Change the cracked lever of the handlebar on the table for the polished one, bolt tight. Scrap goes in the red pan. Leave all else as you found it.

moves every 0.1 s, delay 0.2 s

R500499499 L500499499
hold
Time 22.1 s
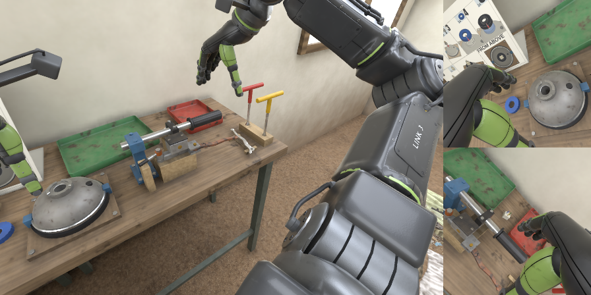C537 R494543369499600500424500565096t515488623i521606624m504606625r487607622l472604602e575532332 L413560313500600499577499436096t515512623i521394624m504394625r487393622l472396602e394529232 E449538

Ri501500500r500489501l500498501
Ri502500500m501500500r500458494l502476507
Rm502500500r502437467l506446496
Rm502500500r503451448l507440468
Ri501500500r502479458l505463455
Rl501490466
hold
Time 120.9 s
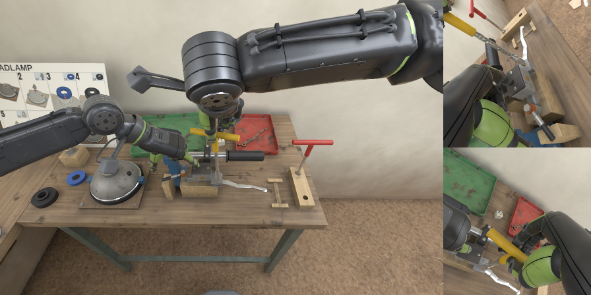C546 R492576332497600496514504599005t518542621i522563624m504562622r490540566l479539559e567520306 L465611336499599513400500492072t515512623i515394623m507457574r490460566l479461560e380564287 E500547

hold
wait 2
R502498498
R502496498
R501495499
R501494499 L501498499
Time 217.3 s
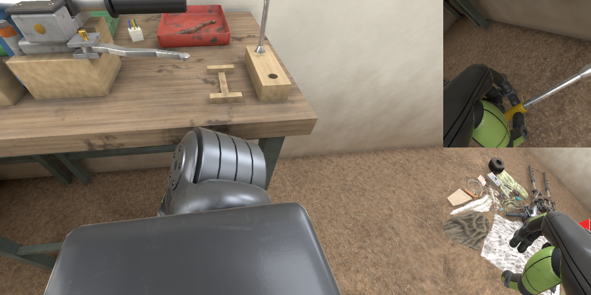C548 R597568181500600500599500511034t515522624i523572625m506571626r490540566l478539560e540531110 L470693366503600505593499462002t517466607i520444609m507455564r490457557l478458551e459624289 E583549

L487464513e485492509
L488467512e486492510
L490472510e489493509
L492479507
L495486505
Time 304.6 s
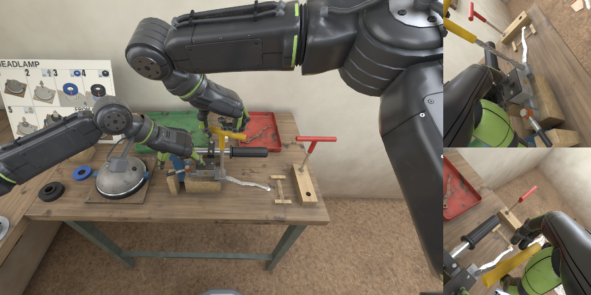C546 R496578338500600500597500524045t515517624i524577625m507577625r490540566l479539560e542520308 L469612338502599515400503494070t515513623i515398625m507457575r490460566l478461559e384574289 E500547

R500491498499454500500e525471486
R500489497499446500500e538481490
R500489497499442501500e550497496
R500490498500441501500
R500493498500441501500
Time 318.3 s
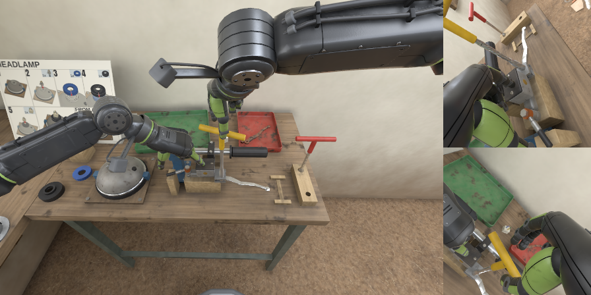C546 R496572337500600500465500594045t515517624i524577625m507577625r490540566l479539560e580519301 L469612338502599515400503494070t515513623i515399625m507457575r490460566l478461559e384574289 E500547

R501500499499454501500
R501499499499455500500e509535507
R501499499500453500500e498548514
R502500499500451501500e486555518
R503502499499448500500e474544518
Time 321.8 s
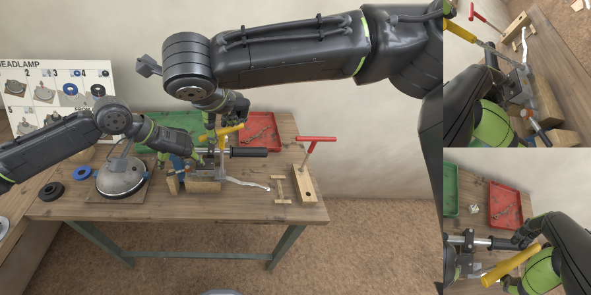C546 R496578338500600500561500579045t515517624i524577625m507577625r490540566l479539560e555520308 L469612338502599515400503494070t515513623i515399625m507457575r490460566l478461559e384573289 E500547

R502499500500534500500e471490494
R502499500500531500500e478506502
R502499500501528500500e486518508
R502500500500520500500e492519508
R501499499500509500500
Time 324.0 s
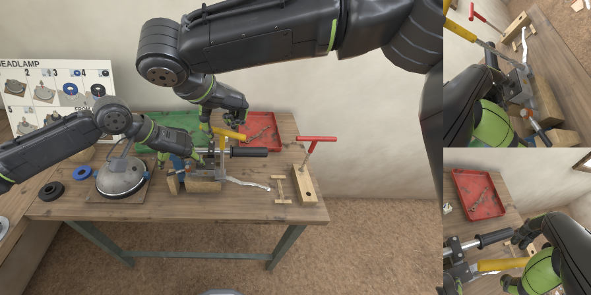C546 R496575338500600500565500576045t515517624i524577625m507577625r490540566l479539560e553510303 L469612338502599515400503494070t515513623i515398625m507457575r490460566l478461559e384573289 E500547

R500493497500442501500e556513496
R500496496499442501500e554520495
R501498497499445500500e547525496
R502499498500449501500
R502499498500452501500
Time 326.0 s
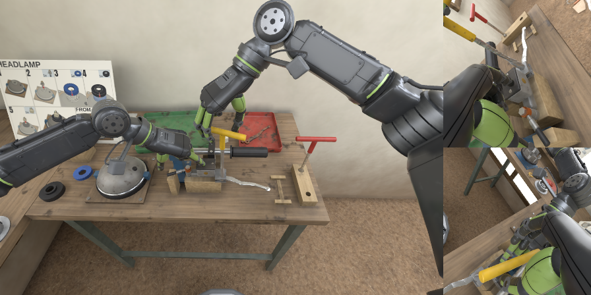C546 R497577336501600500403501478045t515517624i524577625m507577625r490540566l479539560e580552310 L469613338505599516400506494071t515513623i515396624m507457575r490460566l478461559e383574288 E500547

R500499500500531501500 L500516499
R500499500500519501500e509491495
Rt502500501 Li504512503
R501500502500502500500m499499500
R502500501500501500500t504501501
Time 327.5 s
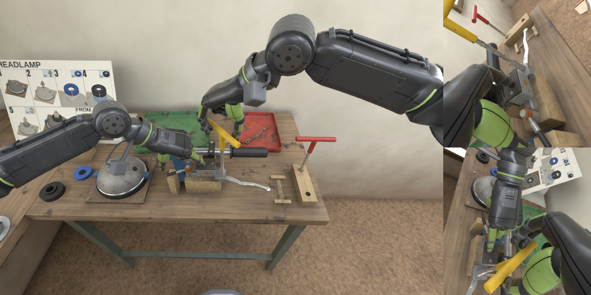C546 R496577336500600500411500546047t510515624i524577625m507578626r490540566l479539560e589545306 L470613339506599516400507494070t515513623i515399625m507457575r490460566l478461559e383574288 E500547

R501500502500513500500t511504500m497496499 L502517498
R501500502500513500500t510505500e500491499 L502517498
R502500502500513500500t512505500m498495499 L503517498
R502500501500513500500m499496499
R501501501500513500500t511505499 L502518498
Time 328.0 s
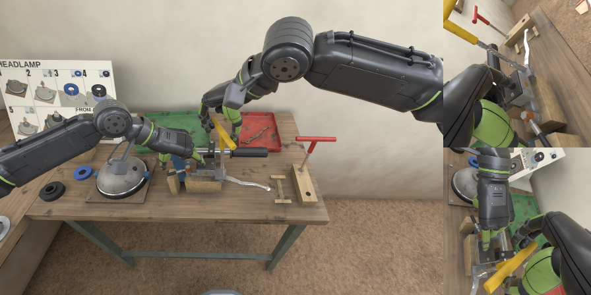C546 R496577337500600500423500564048t512515624i524577625m507579625r490540566l479539560e588542305 L471612339506599516400507493068t515513623i515402626m507457575r490460566l478461559e384574289 E500547

R501501502500514500500t512506499m498495499 L502518498
R502500502499512500500t508506500i500498500m498497499r500500499 L502518498
R502500502499509500500t508510500i500496500m498495499r500500498l500500498
R502500502500507500500t509514499i500494499m497493499r500500497l500500497
R501500501500507500500m497492499r500500497 Li505504501
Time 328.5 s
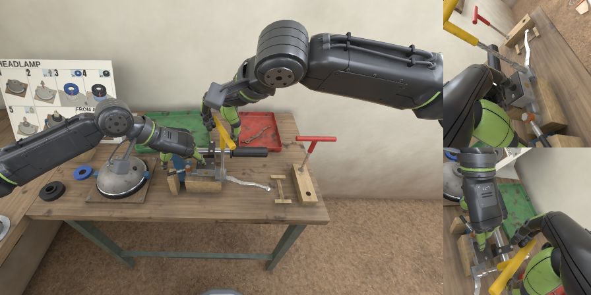C546 R496577337500600500435500576047t505516623i524575625m509580625r490540565l479539559e587540306 L471612339506598516400507493067t515513623i515404626m507457575r490460566l478461559e384574289 E500547

R501500501500507500500t511511500i500499500r500500497l501500497
R502500501500507500500t512507501i500502501m497493499r500500497 L501519498
R502500501500506500500t513505501i500503500r500500497l500500498
R502501502499506500500t514504501i500503500m497494499r500501498l500501499
R502501502499507500500t514504501
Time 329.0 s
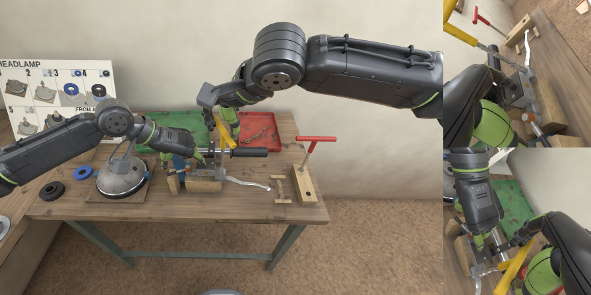C546 R496577337499600501441499581045t501517623i524573625m510581626r491540561l479539555e586539306 L471612339506598516400507493067t515513623i515404626m507457575r490460566l478461559e384574289 E500547

R502501502500507499500t514503501r499501501l500501501
R502501501500507499500m496495500r499500502l500500502
R501501501500507500500i500501500
R501501501499507500500t515505502r500500501
R502501502499507500500t516506502i500499500m496495499
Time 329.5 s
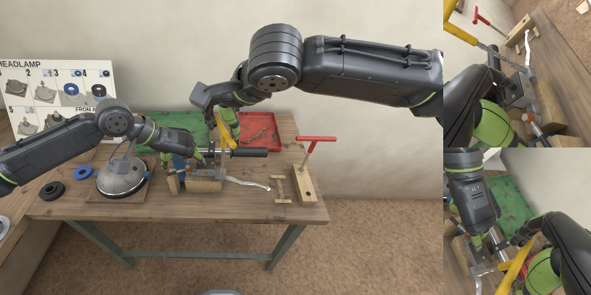C546 R496577337500600501447499585047t499516622i524575625m510580625r490541562l479540556e585539307 L471612339506598516400507493067t515513623i515404626m507457575r490460566l478461559e384574290 E500547

R502501502499507500500m496494499r500501499l500500499
R502501501500507500500
R502501501500507499500
R502501502499508500500t517505502i500501500m496495500
R502501502499508500500t517504502
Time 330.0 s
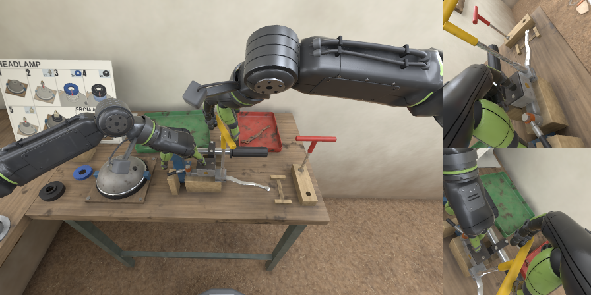C546 R496577337500600501453499588046t498516622i524574625m511580625r490541561l478540555e584538307 L471612339506598516400507493067t515513623i515404626m507457575r490460566l478461559e384574290 E500547

R502501502500508500500m496496500r500500501l501500501
R502501502500507500500t517503502i500501500r500499502
R502501502499507500500l500499502
R502501502499508500500
R502501502499508499500t519502502r500500501
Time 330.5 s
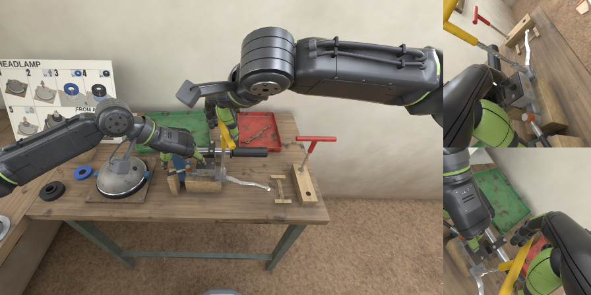C546 R496577337499600501459499591047t496516622i524575625m511580626r490541563l479540556e583537308 L471612339506598516400507493067t515513623i515404626m507457575r490460566l478461559e384574290 E500547

R501500501500499500500r500500501 L501500501500500500500
Rt520502503l501500501
Rr500500501 Li502502501
Li500492499
Li499489497
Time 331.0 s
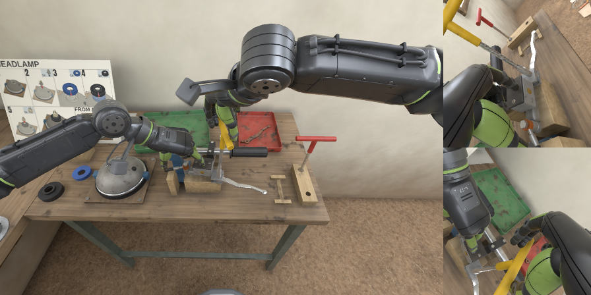C547 R496576337499600500458500591049t500514622i524576625m510579626r490540564l479539558e582537307 L471611338508598516401509493065t515513623i520408627m507457575r490460566l478461559e383575288 E500547

R501501499500504500500t515508501i500499500m497496499 Li498489496
R501501500500509501500t515512501i500497500m497494499r500500498l500501499 Li498493497
R500501499501512501500t515516500i499495499m496492498r500500497l500500497 Li497493496
R500501499501509500500t516514501i500497500 Li497493496
Rt517510501i500499500m496493498r500500497l501501498 Li497494497
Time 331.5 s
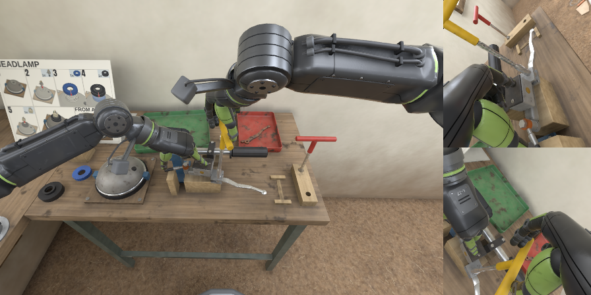C547 R495576337499600500466500594045t498516622i523572625m510580626r490540562l479539556e581536307 L471612338506598516400507493071t515513623i516397625m507457575r490460566l478461559e384574288 E500547

Rt517507502i500502501m496494499r500500497l501501498 Li499497499
Rt517506502i500503500m496495499r500501498l500501498 Li501498499
Rt517505502i500503500 Li501499500
Rt517504502r500501501l500500501
R501501499501504501500m496496499r500500502l500499502
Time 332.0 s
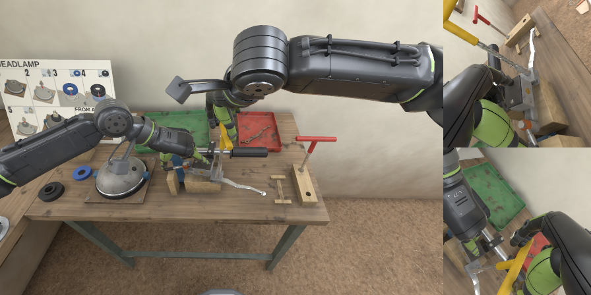C547 R496576337500600500467500594046t498516622i523574625m510580626r490541559l479541553e580536307 L471612338506598516400507493072t515512623i515394623m507457575r490460566l478461559e384574288 E500547

R501502499501509501500t517504502i500501500r500500503l500499503
R501502500500513500500
R500501500500510500500t518506502m496495499
Rt519507502i500499500r500500499l501500499
Rt520508502r500500498l501501498
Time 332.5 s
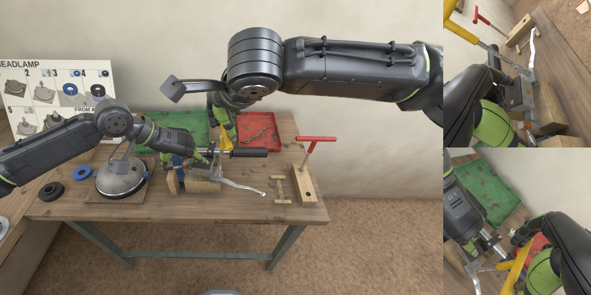C547 R495576337499600500476500597047t495515621i523575625m510579625r490541562l478540557e578535308 L471612338506598516400507493072t515512623i515394624m507457575r490460566l478461559e384574288 E500547

hold
Ri500499500
hold
Rt520506502
R501501499500506500500t520505502i500501500
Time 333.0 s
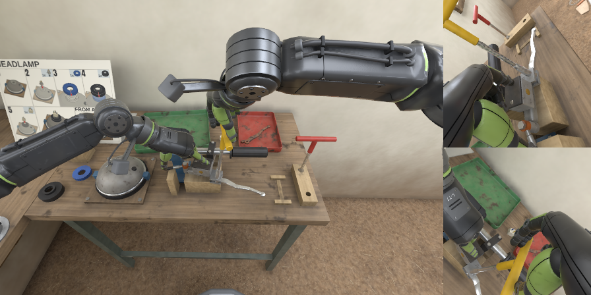C547 R495576337499600500476500597046t495516621i523574625m510580625r490541560l479540555e578535308 L471612338506598516400507493072t515512623i515394624m507457575r490460566l478461559e384574288 E500547

R501502499500508500500t520504503l500500501
Rr500500501
Rt520506503
Rt521508503i500499500
Rr499500499l500500499
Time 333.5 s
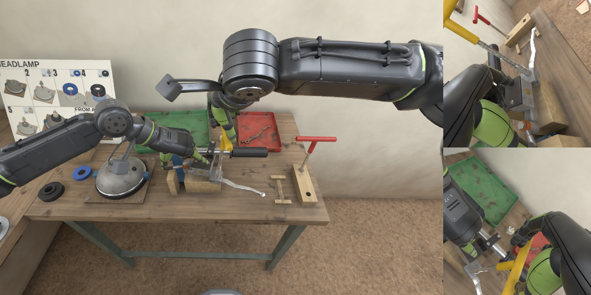C547 R495577337499600500479500598047t494515621i523575625m511579625r490541561l479540555e577535308 L471612338506598516400507493072t515512623i515394624m507457575r490460566l478461559e384574288 E500547

R501501500
Rt521506503
Rt521504503i500501500m496496500
R501502500i500502500r500500501l501500501
R500503500t521503503r500500502l501499501
R500503499500502500500l501499502
R501503499500499500500t521504503
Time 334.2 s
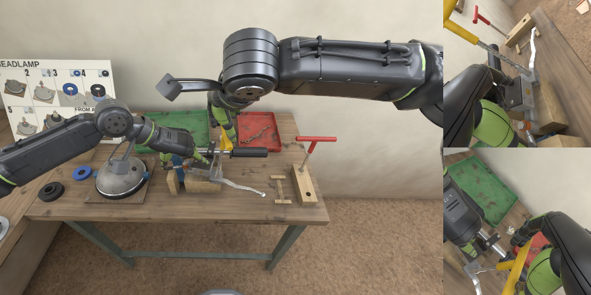C547 R495577337499600500480500598047t494516621i523575625m511580626r490541561l479540555e577535308 L471612338506598516400507493072t515512623i515394624m507457575r490460566l478461559e384574288 E500547

R501504499500496500500t521505503
R501504499500494500500t521506503i500499500
R501505499500493500500t520507502m496495499r500500499l500500499
R501505499500492500500t519509502i500498500r500500498l500501498
R501506499500490501500m496494499r500501497e509505497 L500504498
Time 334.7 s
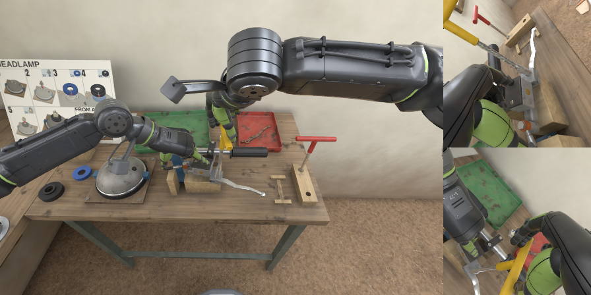C546 R495577337500600500467500595047t498515622i523575625m510579626r490541562l479540556e580536308 L471612338506598516400507493072t515512623i515394624m507457575r490460566l478461559e384574289 E500547

R501506499500488501500t516510501l500501498 L498509497
R502505498500486500500r500501498l500501498 L495505497
R501503498500484500500t512506501m497495499 L494500498
R501501499500480501500t509503501i500501500m498496499l501500500 L494496499i502504502
R501499499500475501500t507501501r500500501l501499501 L495493499i501505502
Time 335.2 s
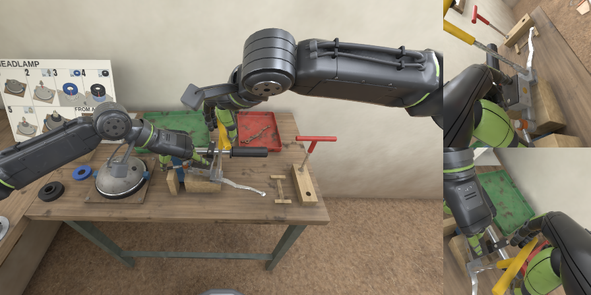C546 R496578336500600500446500584042t507519623i523573625m508578625r490542559l478541553e585540306 L470613338507598517401508493074t515512623i514391622m507457575r490460566l478461559e382575287 E500547

R501499498500475501500i500502500m499498500r500499502l501499502 L497493499i501504502
R501498498501478501500t501499500r500499503l500499502 L499494499i500501500
R502498498500486501500t500496500i500502500m500501500r500497504l501498503
R501498499500494500500r500498504l501498503 Li500497499
Rt500498500m500501500
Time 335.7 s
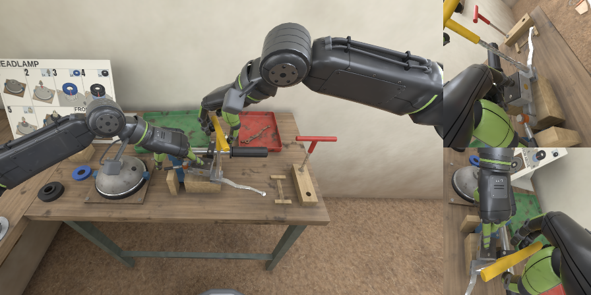C547 R496579336500600500417500555041t515520624i524575625m506576625r490541561l479540555e589545304 L468611337506598516400507493070t515512623i516398625m507457575r490460566l478461559e381573286 E500547

Rl500500502
Rr500501501
R501498499500499500500r500501501
R501498498500498500500r500501501l500501501
R501498498500498500500
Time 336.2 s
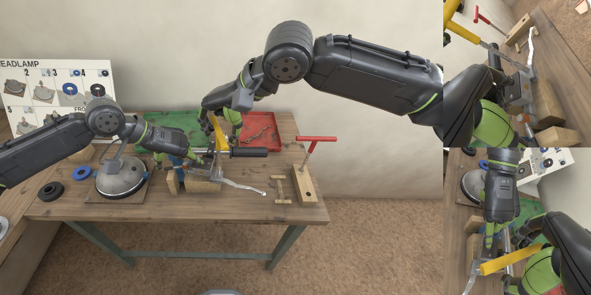C547 R496578336500600500415500553045t515517624i524576625m506577625r490540565l479538559e588545305 L468611337506598516400507493072t515512623i516394624m507457575r490460566l478461559e381573286 E500547

hold
hold
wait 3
R500499498
hold
hold
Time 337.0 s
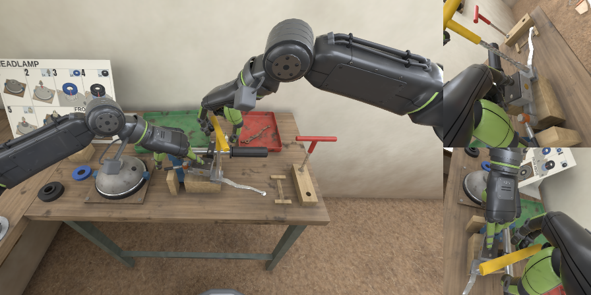C547 R496578336500600500414500551045t515517624i524576625m506577625r490540566l479539560e588545305 L468611337506598516400507493072t515512623i516394624m507457575r490460566l478461559e381573286 E500547

R500499499500499500500t500501500m500499500
R500499499500496500500t500505500i500496500m500496500
R501498499500491500500m500496500
R501498499500486501500i500496500m500496500
R501498499500483501500t500503500i500499500m500499500
R500498499500482500500t500501500i500499500m500499500
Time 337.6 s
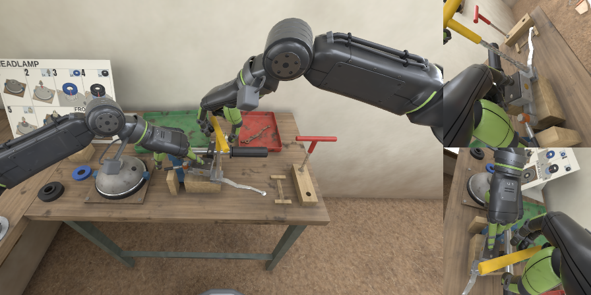C547 R496578336500600500410500543037t515521624i524573625m506573625r490540566l479539560e588546305 L468611337506598516400507493072t515512623i516394624m507457575r490460566l478461559e382573286 E500547

R500498499500482500500t501505499i500498500m500497499r500500499l500500499
R500498499500482500500t500499500i500501500m500501500r500500501l500500499
R500499499500481500500t500505499i500498500m500498500r500500499
R500499499500481500500t500498501i500500501m500501501r500500501l500500501
R501498499500482500500
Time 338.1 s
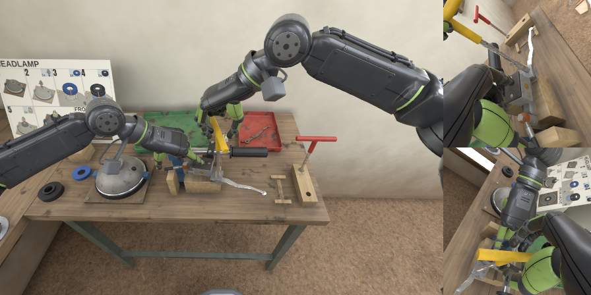C547 R495577336500600500401500510033t515524624i524572625m506571625r490540566l479539559e585550307 L468611337506598516400507493072t515512623i516394624m507457575r490460566l478461559e381573286 E500547

R501498499500484500500e491501504 Le501500501
R500499499500486500500
R500499499500489500500
R501499499500492500500
hold
